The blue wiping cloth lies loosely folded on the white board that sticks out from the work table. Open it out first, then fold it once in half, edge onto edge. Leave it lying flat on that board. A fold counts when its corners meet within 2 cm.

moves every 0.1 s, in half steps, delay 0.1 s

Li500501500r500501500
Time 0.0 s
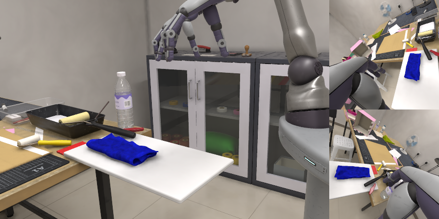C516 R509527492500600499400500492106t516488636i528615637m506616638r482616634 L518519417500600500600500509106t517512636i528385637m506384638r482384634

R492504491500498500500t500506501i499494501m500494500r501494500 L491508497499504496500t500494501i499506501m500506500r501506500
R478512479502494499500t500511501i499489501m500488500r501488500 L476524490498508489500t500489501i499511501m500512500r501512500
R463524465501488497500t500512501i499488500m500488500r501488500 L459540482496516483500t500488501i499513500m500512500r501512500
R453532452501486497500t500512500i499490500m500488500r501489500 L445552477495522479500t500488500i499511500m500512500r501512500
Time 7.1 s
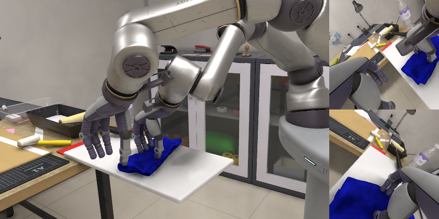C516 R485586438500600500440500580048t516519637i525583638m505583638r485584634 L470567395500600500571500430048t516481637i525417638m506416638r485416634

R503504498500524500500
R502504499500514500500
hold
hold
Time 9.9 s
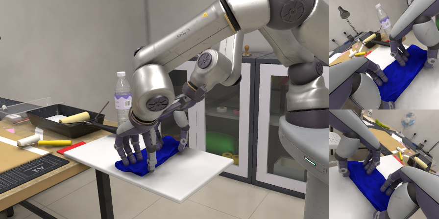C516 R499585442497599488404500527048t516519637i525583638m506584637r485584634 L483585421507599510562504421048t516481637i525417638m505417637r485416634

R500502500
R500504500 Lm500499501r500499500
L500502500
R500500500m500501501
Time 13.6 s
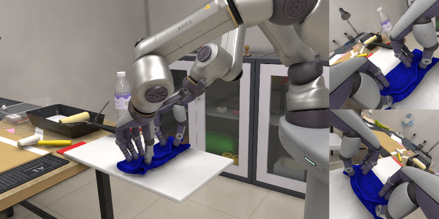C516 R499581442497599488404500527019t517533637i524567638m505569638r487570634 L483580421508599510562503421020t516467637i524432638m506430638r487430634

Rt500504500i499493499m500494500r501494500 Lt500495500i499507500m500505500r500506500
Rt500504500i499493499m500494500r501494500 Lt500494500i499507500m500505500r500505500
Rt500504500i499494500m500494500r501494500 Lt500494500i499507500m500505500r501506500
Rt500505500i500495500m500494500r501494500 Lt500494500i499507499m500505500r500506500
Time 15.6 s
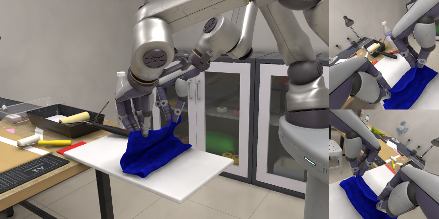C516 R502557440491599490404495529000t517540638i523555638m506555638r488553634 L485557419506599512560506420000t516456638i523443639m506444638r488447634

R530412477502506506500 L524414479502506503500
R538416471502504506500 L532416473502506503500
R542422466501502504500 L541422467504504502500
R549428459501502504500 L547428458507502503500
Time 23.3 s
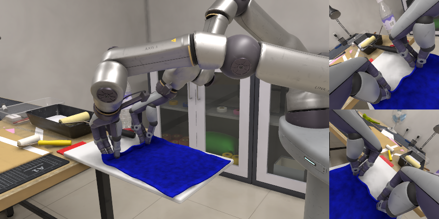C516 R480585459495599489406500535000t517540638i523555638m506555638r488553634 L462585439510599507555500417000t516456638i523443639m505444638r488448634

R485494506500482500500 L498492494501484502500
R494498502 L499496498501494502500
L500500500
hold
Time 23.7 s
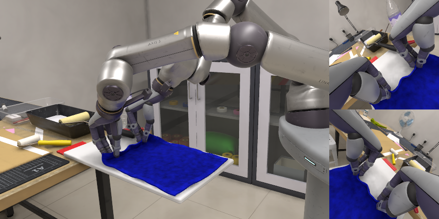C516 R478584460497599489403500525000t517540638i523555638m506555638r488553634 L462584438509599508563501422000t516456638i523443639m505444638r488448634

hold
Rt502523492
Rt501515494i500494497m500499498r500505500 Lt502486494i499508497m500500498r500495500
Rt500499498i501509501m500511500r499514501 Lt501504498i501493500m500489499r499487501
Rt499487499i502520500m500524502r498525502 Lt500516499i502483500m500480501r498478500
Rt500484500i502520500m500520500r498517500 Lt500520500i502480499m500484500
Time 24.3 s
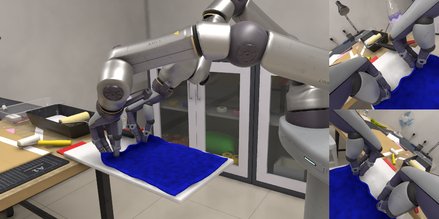C516 R478584460497599489403500525003t517541636i523560638m506561638r487562635 L462584438509599508563501422002t516457636i523439639m506438637r487439635

Ri501514500r499507498 Lm500489500r499492499
Ri501506499r500504498 Lt500507500r499494499
Li500499500
hold
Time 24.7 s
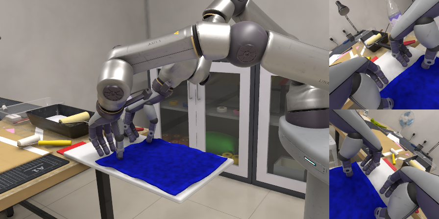C516 R478584460497599489403500525036t517525637i525578638m505578638r486577634 L462584438509599508563501422036t516475637i525422638m506423638r486424634

Lr500499500
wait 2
R500498500 L500498500
R500490500502498499500 L499490498499500498500
R501482502502496499500 L498482497499502498500
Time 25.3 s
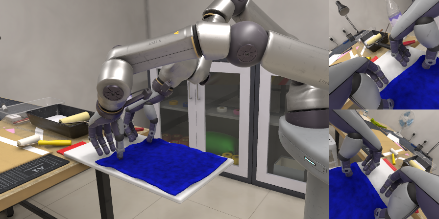C516 R478583460497599489403500525037t517525637i525578638m505578638r486579634 L462583438509599508563500422037t516475637i525423638m505422638r486422633

R506476505499502498500 L497476495499500498500
R510472510496512498500 L494472495500496500500
R510476510496522498500 L493476497500494500500
R511486509499528498500 L493484497500492500500
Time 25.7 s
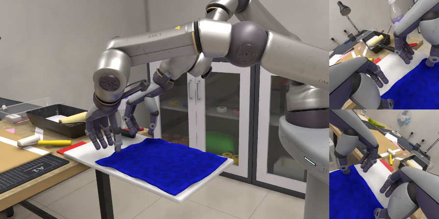C516 R479578462497599487406502533037t517525637i525578638m506578638r486579634 L461577437510599508565500424037t516475637i525423638m505422638r486422633

R513492508500530500500 L496492498500492500500
R513494508501530502500 L496494498500490500500
R509496506501526502500 L497498499500492500500
R506498505501522502500 L497498499500494500500
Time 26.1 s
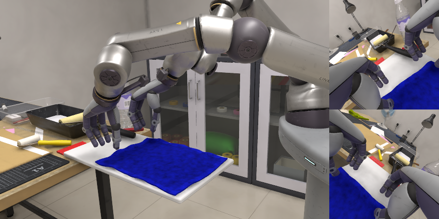C516 R482576463494599488415501553037t517525637i525578638m505578638r486579634 L460576437509599508570500428037t516475637i525423638m506422638r486422633

R504500502
R502500499500504500500
hold
hold
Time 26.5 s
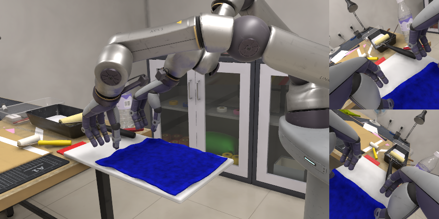C516 R482576464493599488418501557037t517525637i525578638m506578638r486579634 L460576437509599509571500429037t516475637i525423638m506422638r486422633

R498502501 L498502501
R495514506 L494514502
R488528511 L490528507
R486540512 L488542508
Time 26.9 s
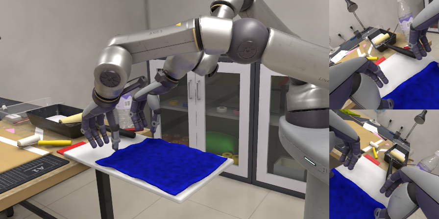C516 R481579465493599489418501557037t517525637i525578638m505578638r486579634 L458579438509599509570499429037t516475637i525423638m506422638r486422633

R487544509500500500500 L488544508
R493538505 L493538505
R498526501 L498522501
R500516500 L500512500
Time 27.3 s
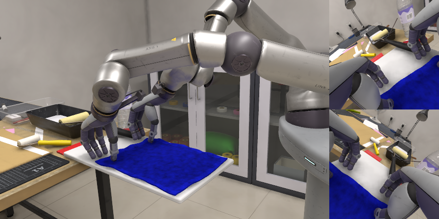C516 R479587466493599489418500557036t517525637i525578638m505577638r486579634 L457586439509599509571500429036t516475637i525423638m506423637r486422633

R500510500 L500508500t500499500m500499501
R500508500t500501500 L502506499
R502506499m500502501 Lm500498501
L500506500
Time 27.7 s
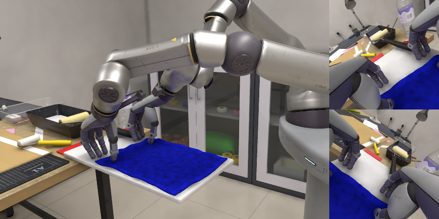C516 R479587466493599489418500557036t517524637i525578638m506576637r486579634 L457586439509599509571500429036t517475637i525423638m505423637r486422633

Lt500499500m500498501
R500506500m500502501
Rt499501500
Rt499502500i500499500m500500501r500498500 Lt500497500i500502500m500500501r500502500
R500504500t500505500i500497500m500497501r500495500 Lt500495500i500505500m500504501r500504500
L502504499r500504500
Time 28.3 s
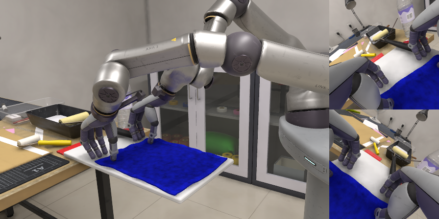C516 R479587466493599489418500557034t516527637i525577638m506576637r486576634 L456586439509599509571500429032t517473637i525425638m506424638r486424633

Rt500504500i500497500m500496500r500495500 Lt500496500i500505500m500505500r500504500
Rt500504500i500497500m500495500r500495500 L502506499t500496500i500505500m500505500r500504500
Rt500504500i500497500m500495500r500495500 Lt500496500i500505500m500505500r500504500
Rt500504500i500497500m500496500r500495500 Lt499496500i500505500m500505500r500504500
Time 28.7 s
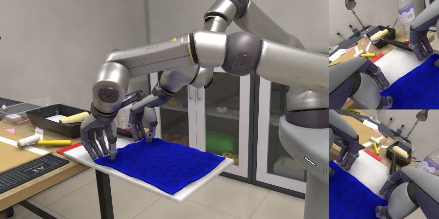C516 R479587466493599489418500557024t517532637i524573638m505571637r487570634 L456586438509599509571500429021t517468637i524431638m506430638r486429633

Rt500504500i500497500m500496500r500495500 Lt499496500i500505500m500505500r500504500
Rt500504500i500497500m500496500r500495500 Lt499496500i500505500m500505500r500504500
Rt500504500i500497500m500496500r500495500 Lt500495500i500505500m500504500r500504500
Rt499504500i500497501m500496501r500495500 Lt500495500i500505500m500504500r500504500
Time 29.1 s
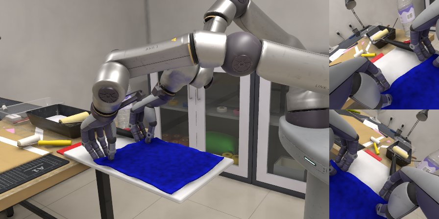C516 R479587466493599489418500557016t517536637i524569638m505567637r487564634 L456586438509599509571500429011t517464637i523437638m506436637r487434633

Rt499504500i500497501m500496501r500495500 Lt500495500i500505500m500504500r500504500
Rt499505500i500496500m500496501r500495500 Lt500495500i500505500m500504501r500504500
R502504499t500505500i499494500m500495500r500495500 Lt500494500i500505500m500504501r500504500
Rt500505500i499494500m500495500r500495500 Lt500494499i499506499m500504500r500504500
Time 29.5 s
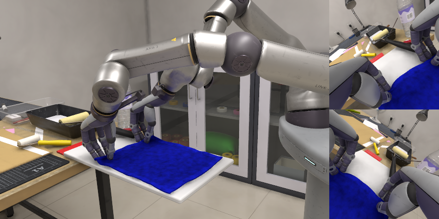C516 R479587466493599489418500557006t516540637i524565638m506561638r488557634 L456585438509599509571500429002t517460638i523442639m506440638r487439633

Rt500506500i499494500m500495500r500495500 Lt500492499m500505500r500504500
Rt500506499i499493499m500495500 L503504501t500497499m500506500r500504500
Rt500507499i499493499m500495500 Li500503499m500506500r500504500
Rt500503499i499493499m500494500 Lt500489497i499507498m500502499r500505500
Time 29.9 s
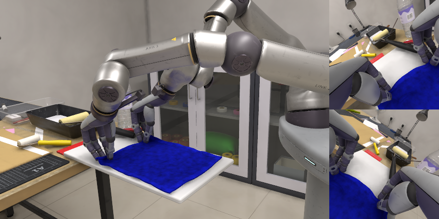C516 R479586466493599489418500557000t516542638i523558639m505557638r488553634 L456585439509599509571500429000t517461638i523443639m506445639r488444633

Rt500504499m500497499 Lt501481494i499510496m500503497
R503504501t501512496i500494498m500496498 Lt502474491i499514494m500505496
Rt501521494i499491497m500495497
Rt502526491i499488495m500493496 Lm500505497
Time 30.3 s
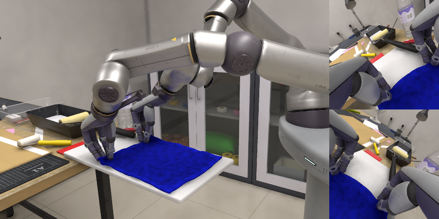C516 R479586466493599489418500557000t516542638i523556639m505556639r488553634 L457585438509599508571500429000t517459638i523443639m506445638r488447633

R500504500
Rm500492496
hold
hold
R505490497 L503492498
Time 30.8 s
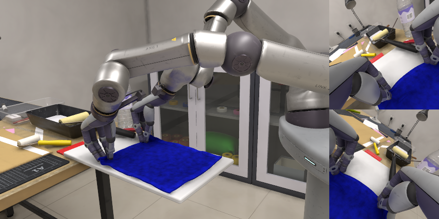C516 R479586466493599489418501557000t516544638i523554638m506557638r488553634 L457585438509599508571500429000t517458638i523443639m505444638r488447633

R510472493501500502500 L510476493503500501500
R521450485502500503500 L521456485504500502500t501480493i499513495
R531444478502502503500t502520493i499492497m500493497 L529448478504500502500t500485496i499510497m500503499
R523462484t501514495i500495498m500494497 L520462484t500487496i499509497m500502499
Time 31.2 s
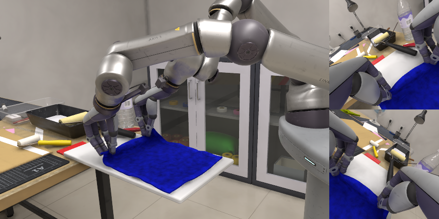C516 R483577463491599490418498558000t516544638i523554638m505557639r488553634 L461577435508599511571502429000t517458638i523442639m506444638r488447633

R507488495 L508488494
Rt501512496i500496498m500494497 L501500502500500500500m500503499
L500500500
Rm500495498
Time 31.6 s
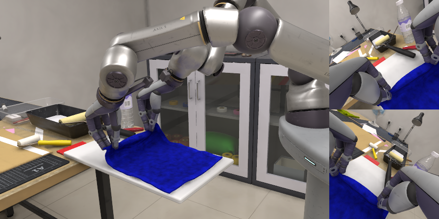C516 R484576462491599490419498558000t516544638i523555638m505557639r488553634 L462576435508599511571502429000t517459638i523443639m505444638r488447633

hold
R505496497501500502500 L502496496i499509497
R527476479503498505500 L524474479503500505500
R550456460506498508500 L550454460506500508500
R565456450508500509500 L564454449507500510500t500485495i499510496m500503498
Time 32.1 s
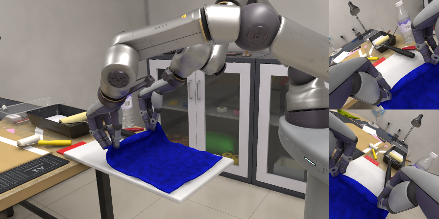C516 R488572459488599492418495557000t516544638i523555638m505557639r488553634 L465572431505599513571505429000t517459638i523443639m505444638r488447633

R572468446508500509500t501513495i500494498m500494497 L572468446508500509500t500486496i499509497
R577486442508500509500t501515495i499493498 L575484443508500509500t500486495i499510496
R576500445507500510500t501517494i499492497m500493497 L575498443508500509500
R575516443507500510500t502519494i499491497 L574514442510500508500t500487496i499510497
